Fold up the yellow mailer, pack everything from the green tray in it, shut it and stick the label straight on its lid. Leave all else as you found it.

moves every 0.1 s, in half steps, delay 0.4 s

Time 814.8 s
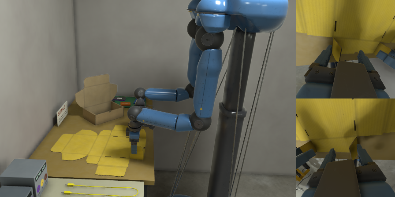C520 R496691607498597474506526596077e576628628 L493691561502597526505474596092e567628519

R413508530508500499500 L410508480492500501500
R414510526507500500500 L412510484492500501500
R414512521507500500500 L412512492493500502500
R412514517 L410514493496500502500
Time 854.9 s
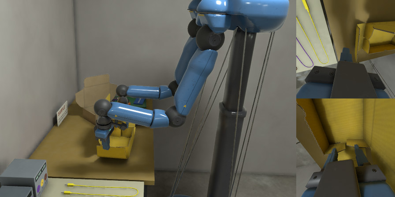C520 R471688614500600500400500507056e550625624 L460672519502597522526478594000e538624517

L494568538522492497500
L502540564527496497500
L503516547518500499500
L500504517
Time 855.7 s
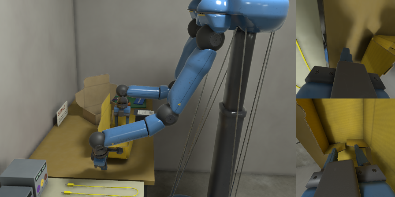C520 R471688614500600500400500507056e550625624 L458700524504590544508456589000e529620512

L501482533520500497500
L501478533520500497500
L500468537
L501460543503500500520
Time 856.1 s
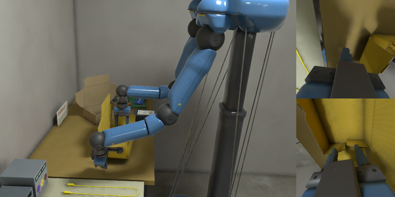C520 R471688614500600500400500507056e549625624 L458698526504588548508452587000e529620512

L503464542
L501472538501500498535
L500482540
L501488546500500500526
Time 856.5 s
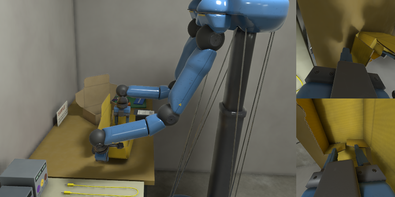C520 R471688614500600500400500507056e549625624 L458692534505582557507443582000e530620513

L500496550
L501502553
L502508554499498504500
L502512551493494510500
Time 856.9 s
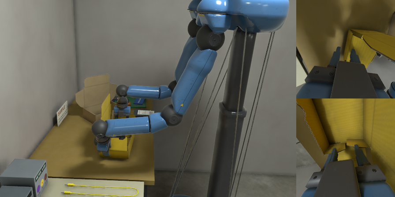C520 R471688614500600500400500507056e549625624 L459686543505582557507443582041e534622516

L501516546484492515500
L503518537476490519497
L500522523472490521500
L498526509470492523495
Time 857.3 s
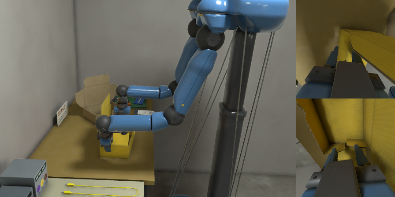C520 R471688614500600500400500507056e550625624 L460686555500584555507445583045e538624521

L497528500470492523500
L497534498472494521497
L495538494472496521500
L496540492472496521500
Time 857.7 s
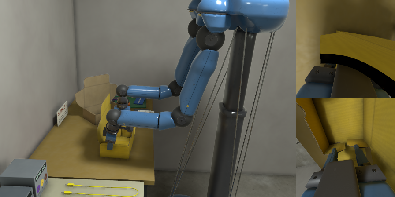C520 R471688614500600500400500507056e549625624 L461689560485591539508462592041e546626523

L496534489470498523500
L495532486470498523500
L496526485478500516500
L496520485484500508500
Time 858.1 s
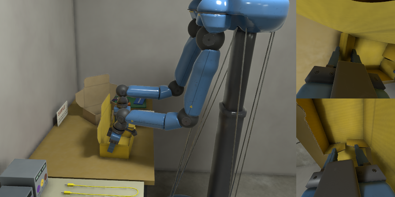C520 R471688614500600500400500507056e549625624 L461696559466593515509487599038e554627524

L496514489
L496510492496500499462
hold
hold
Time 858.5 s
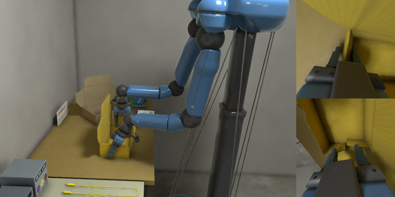C520 R471688614500600500400500507056e549625624 L460700557454589501509504600038e557628524

hold
hold
hold
hold
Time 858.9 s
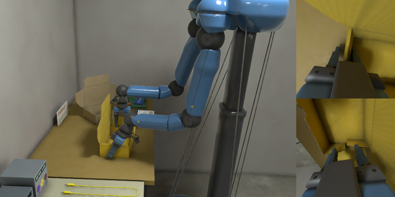C520 R471688614500600500400500507056e549625624 L460701557454589499509506599038e557628524

hold
L495504496492500504500
L494508498492500514500
L490512500495500524500
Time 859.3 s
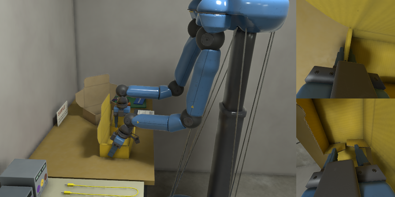C520 R470688614500600500400500507056e549625624 L460701556455589501509504600014e557628524

L493514500493500522500
hold
hold
L496520499490500513505
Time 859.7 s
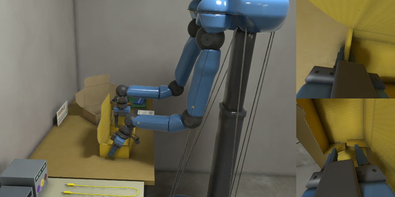C520 R470688614500600500400500507056e549625624 L460701556452587502509503600013e557628524

L496526499
L496530499
L496534499
L496536499
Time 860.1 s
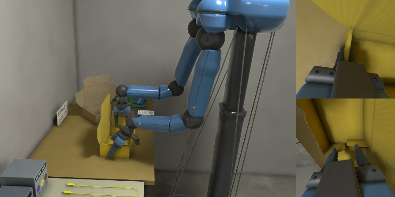C520 R470688614500600500400500507056e549625624 L460701556449586502509503600013e559628523

L498536499
hold
hold
hold
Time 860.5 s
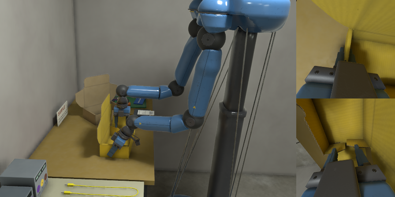C520 R470688614499600500400499507056e549625624 L459701556447585502509503600013e558628523

hold
L498536499492500507509
hold
L497538500
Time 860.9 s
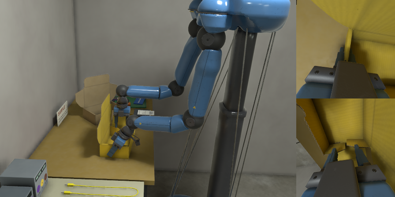C520 R470688614500600500400499507056e549625624 L459701556447585502509504600013e559628523

L497540500494500508509
L499540502
hold
L498540499
hold
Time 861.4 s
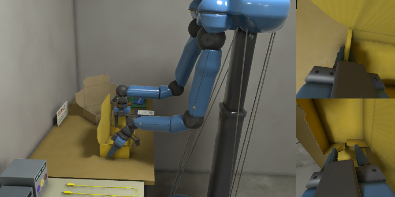C520 R470688614499600500400499507056e549625624 L459701556447585501510505599015e559628523

hold
L498542499
L498544499
L498546499
hold
R492506504 L493504502498500499500
hold
L489506504
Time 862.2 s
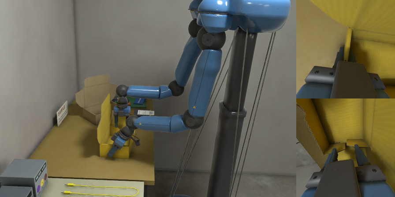C520 R470688614499600500400499507056e549625624 L459701557447585502510504599016e558628523

hold
hold
L500508500500500503510
L505504496497498508507
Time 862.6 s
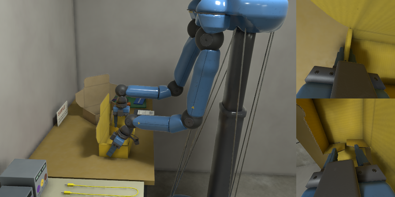C520 R470687615500600500400500507056e549625624 L458701557449586502511504599015e558628523

L509498494493496512500
L508498496
hold
hold
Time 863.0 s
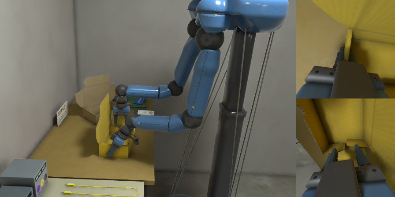C520 R469687615500600500400500507056e549625624 L459700557448586502510504599015e558628524

hold
hold
hold
R501514498 L504506498499496502500
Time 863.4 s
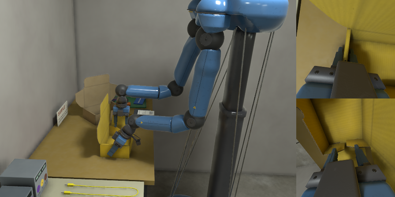C520 R469687614500600500400500507056e549625624 L460699557445583499508507599022e561628523

R501520498 L507508498499494502478
R501522498 L507508498500496500500
hold
hold
hold
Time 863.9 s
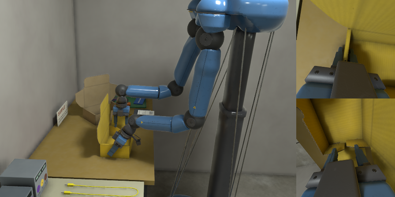C520 R469687614499600500400499507055e549625624 L460699557444583498507507599022e561628523

R502522501
L501510498
L500516497
L500522497
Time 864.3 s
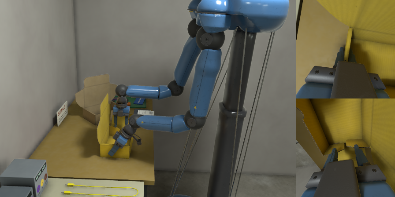C520 R469687614499600500400499507055e549625624 L461699556444583499506505600014e561628522

L500528497
L500534497
hold
hold
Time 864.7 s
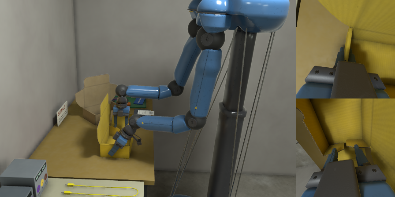C520 R469688614499600500400499507055e549625624 L461699557444583501506503600013e561628522

L500536497492498501508
hold
L500538497
L500538497492498501508
L498538499
L498538499493500502508
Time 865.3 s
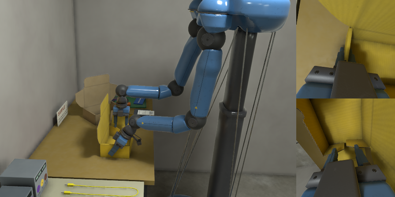C520 R469687614498600500400498507055e548625624 L461699557444583501506503600013e561628522

hold
hold
L497536498
hold
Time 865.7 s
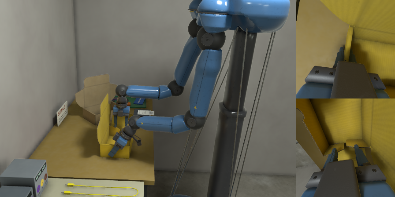C520 R469688614498600500400498507055e548625624 L461701557445584500506504600015e560628523

hold
L497540498
L497544498
hold
L497546498
hold
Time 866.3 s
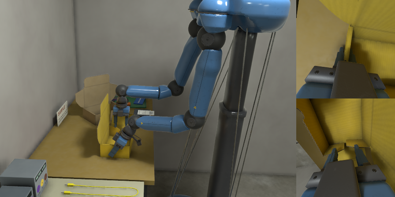C520 R469688614498600500400498507055e548625624 L461701556446584499507505600015e560628523

hold
hold
L495544496496498509504
hold
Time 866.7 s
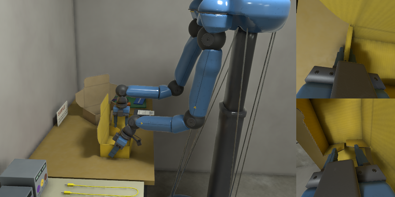C520 R469687614498600500400498507055e548625624 L461701557447585500507505600015e559628523

hold
hold
hold
L495544496493500510504
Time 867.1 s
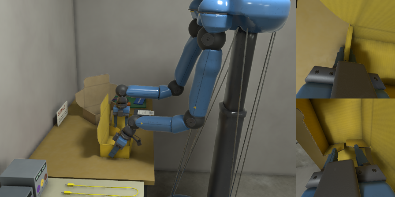C520 R469688614498600500400498507055e548625624 L461701557447585500507504600015e559628523

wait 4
L495544496493500510510
L495544496493500510508
hold
hold
L495544496
hold
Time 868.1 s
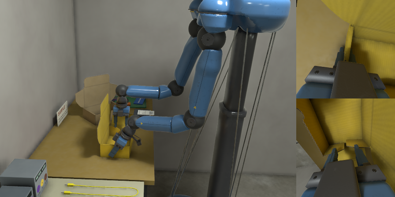C520 R469687614498600500400498507055e548625624 L461701557447585500506504600014e559628523

L494532495
L495512494492494511500
L495502494492494511500
L495502496
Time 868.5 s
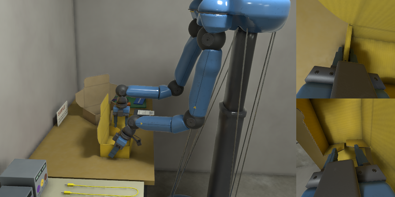C520 R469688614498600500400498507055e548625624 L461702557448585501509504600022e559628523

hold
hold
hold
R504478508500510497496 L499518502
